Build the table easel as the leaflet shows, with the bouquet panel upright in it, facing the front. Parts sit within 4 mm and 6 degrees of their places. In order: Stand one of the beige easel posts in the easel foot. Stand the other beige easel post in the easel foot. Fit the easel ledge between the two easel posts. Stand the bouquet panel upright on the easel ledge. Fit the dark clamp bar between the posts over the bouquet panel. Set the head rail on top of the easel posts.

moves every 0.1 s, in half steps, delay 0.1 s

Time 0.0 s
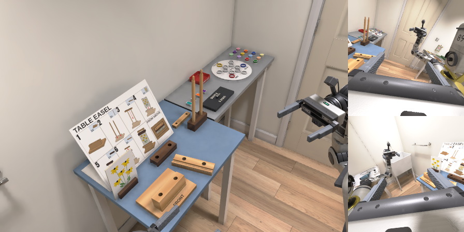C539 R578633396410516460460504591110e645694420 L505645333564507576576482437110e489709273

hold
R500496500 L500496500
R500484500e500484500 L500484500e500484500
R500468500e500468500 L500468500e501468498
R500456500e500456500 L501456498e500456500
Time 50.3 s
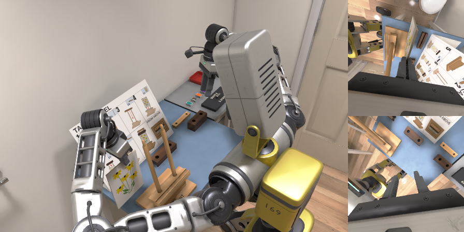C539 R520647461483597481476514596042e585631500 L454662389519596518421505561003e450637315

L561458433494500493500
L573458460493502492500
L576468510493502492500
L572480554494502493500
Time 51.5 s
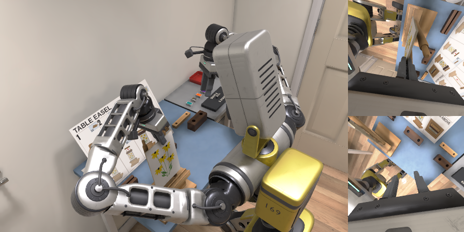C539 R520646461483597482476514596042e584631500 L481659411529595510423517561003e449623337

hold
hold
hold
L499512502500498500500
L499526502
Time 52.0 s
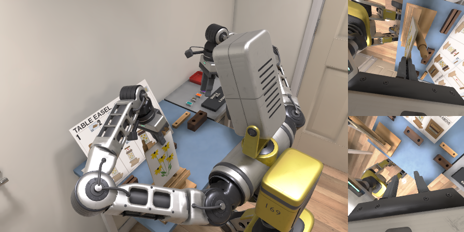C539 R520646461483597482476514596042e585631500 L480661411529595510422517560003e448623337

L500530500499498497500
L501526498
L501516498
hold
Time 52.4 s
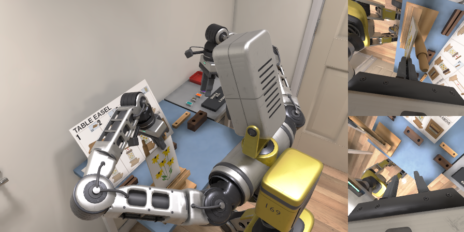C539 R520646461483597482476514596042e585631500 L481666411530595510422518560003e447626336

hold
hold
L500500500
hold
hold
L500500500500500500527
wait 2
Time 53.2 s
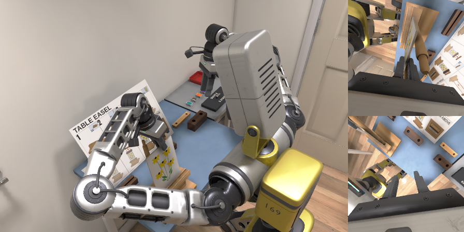C539 R520646461483597482476514596042e585631500 L480666411530595510422518560030e447626336

hold
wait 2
R484520502501492503528 L492478499
R464544501500484504500 L485452495
R448566503502478505500 L476432496500498500500
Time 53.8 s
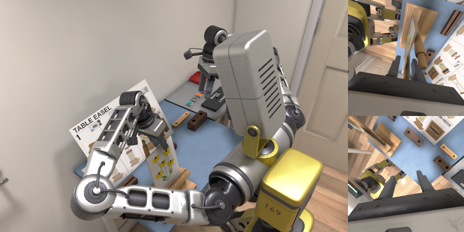C539 R517651461482596481470513594070e583633500 L479661411530595510422518559030e448624336

R439578503503474508500 L467422496500496500500
R432586504502470510500 L452420498500490500500
R432588504500470509500 L442426498500484500500e516470498
R434588505501470507500 L435448479500476500500e520472474
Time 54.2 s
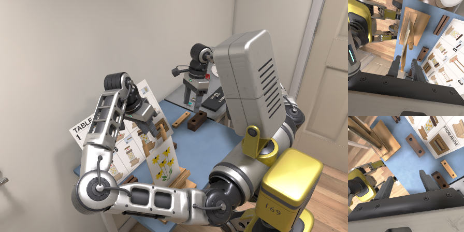C539 R503669462481596478450510586070e574643502 L469644410529595513418518554030e451619336

R437590504502470510500 L434472457499470502500e520486450
R438592505502470510500 L444504435499470502500e512514431
R439592508502472510500 L457530426500474500500e505540421
R442592507503474508500 L463542422500476500500
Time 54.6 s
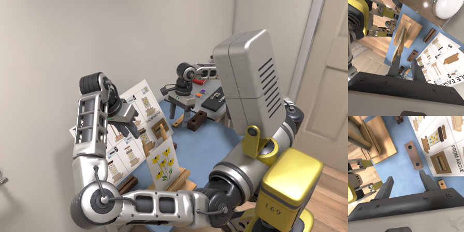C539 R488691463480595474430504571070e566653501 L456645395525595519407518533030e453622323

R447590507503474508500 L466540425500476500500
R457578507501478507500 L472532437499482502500
R469560506501484507500 L478522453499488502500
R482534505500490504500 L487512475
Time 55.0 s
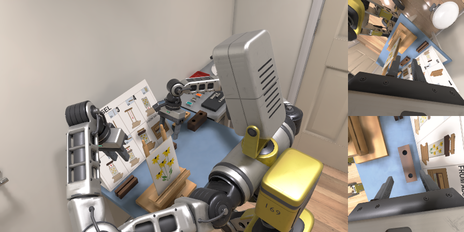C539 R480706465480594473421501561070e560662498 L451651384522595522404517522030e455633310

R493510501 L495504491498498499500
hold
L500500500500500500500
hold
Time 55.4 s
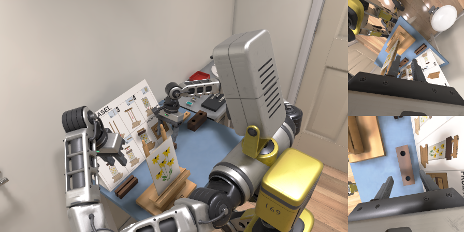C539 R479707465480594472419500559070e560663498 L450651383522595522404518521030e455633309

hold
hold
R495528491500502500500
R488556483
R484574477e485528489 L499500502
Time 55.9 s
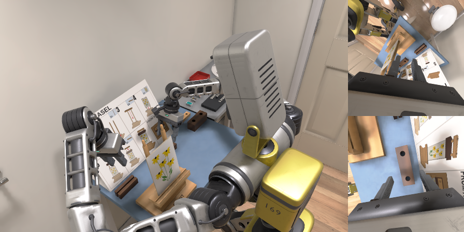C539 R478713463480594472420500560070e558666497 L450651383522595522404518521030e455634309

R484574477
R487562481
R491544487
R494524493
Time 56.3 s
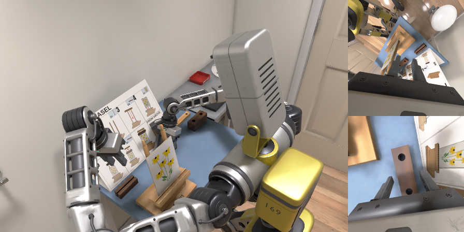C539 R475726459480594472420500560070e555671495 L450651383522595522404518521030e455633309

hold
hold
hold
hold
R500500500502500501460
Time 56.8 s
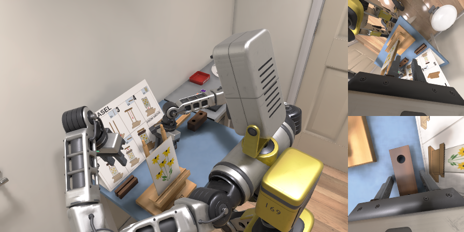C539 R475727459479594472420500560065e555672494 L450651383522595522404518521030e455633309

R500500500502500501460
R500500500500500500460
R500500500500500500490
R500494500500500500490
R500484500500500500490
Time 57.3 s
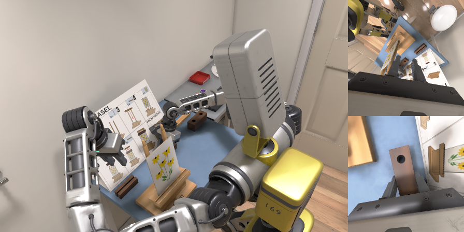C539 R475727458479594473420500560043e555671495 L450651383522595522404518521030e455633309

R500470500
R500456500
R500450500
R500456500
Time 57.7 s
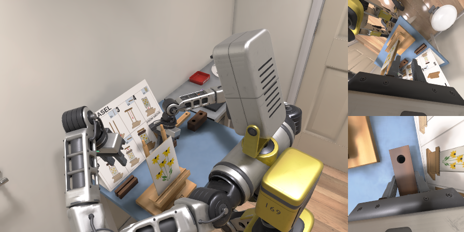C539 R475718459479594473420500560043e555668495 L450651383522595522404518521030e455633309

R500468500
hold
hold
hold
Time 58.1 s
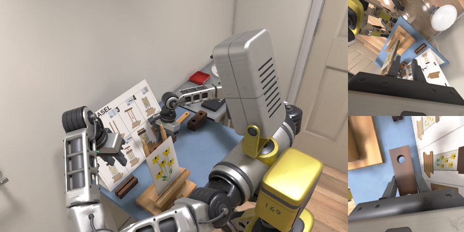C539 R475714459479594473420500560043e555666495 L450651383522595522404518521030e455633309

hold
hold
R496476489499500497500
R493448477497500497500
R490422465497500497500
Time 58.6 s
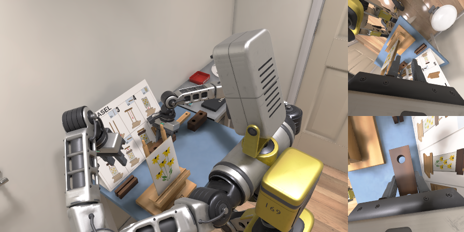C539 R474709456481594472420501560043e553663495 L450651383522595522404518521030e455633309

R488410459495502496500
R487402457496500494500
R486400454496500494500
R486400452496500494500
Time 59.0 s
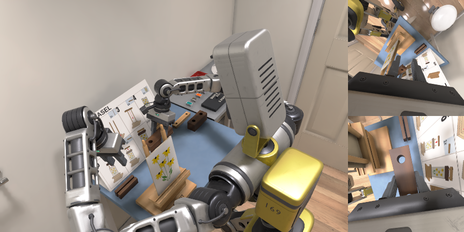C539 R471686446485594469421507560043e545653490 L450651383522595522404518521030e455633309

R486400454495500496500
R486400454495500496500
R486400454494500495500
R486400454496502494500
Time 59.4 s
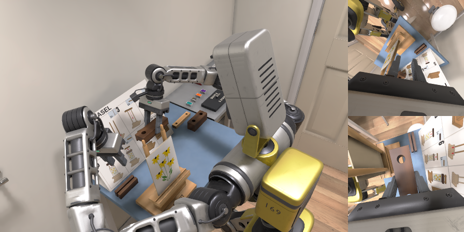C539 R468664436488593465421513560043e537641481 L450651383522595522404518521030e455633309

R486400452496502494500
R491404448495500496500
R499410440495500496500
R515430428
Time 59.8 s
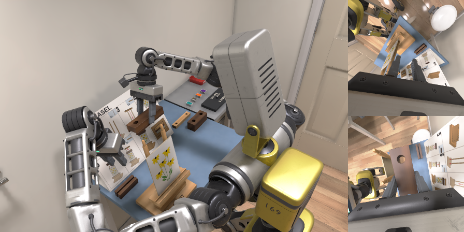C539 R466646426492592463422517560043e531629468 L450651383522595522404518521030e455633309

R529454421
R529490436
R523518458
R511520481
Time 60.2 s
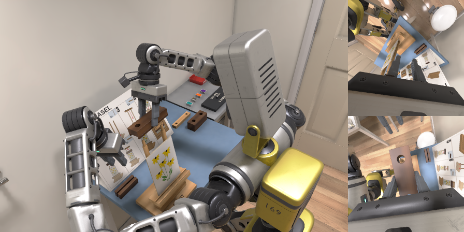C539 R472642412492593463422517560043e531626465 L450651383522595522404518521030e455633309

hold
R500500500
hold
hold
R503512499
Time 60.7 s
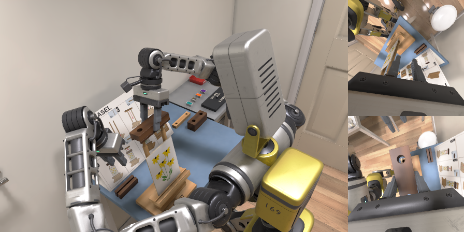C539 R472644411492592463422517560043e531626465 L450651383522595522404518521030e455633309

R504524495
R504532495
R505534498
R506532496
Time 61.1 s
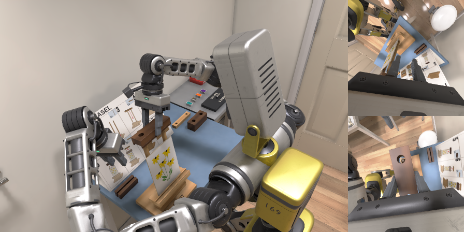C539 R473650410492592463422517560043e531630468 L450651383522595522404518521030e455633309

R506532496
R503526497
R503520499
hold
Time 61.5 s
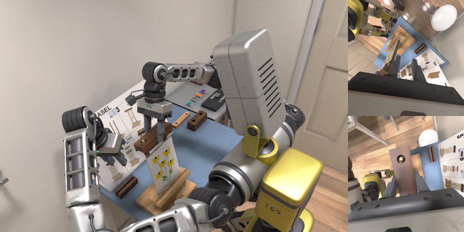C539 R474656410492592463422517560043e531633471 L450651383522595522404518521030e455633309

hold
hold
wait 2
R501510498
R501522498
